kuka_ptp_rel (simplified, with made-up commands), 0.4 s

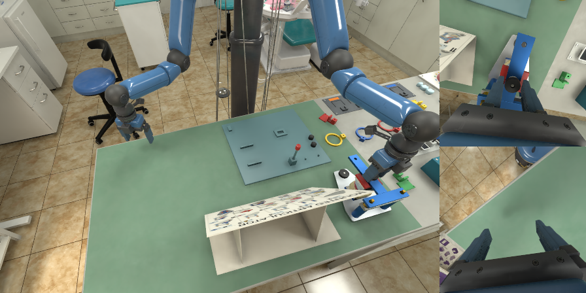R joints 24 15 88 0 -103 -24, 492 -397 86, 0 0 -100, 0 100 0, 94. L joints 26 37 62 0 -100 2, 592 466 143, 0 0 -100, -47 88 0, 38. Torso joints 789. Base. Camera 1016 54 761, -61 -13 -79, -15 99 -4

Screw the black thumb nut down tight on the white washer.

L: PTP_REL {A1 0.08, A2 -0.25, A3 0.50, A4 0.30, A5 -0.08, A6 32.41}
L: GRIP(27.5)
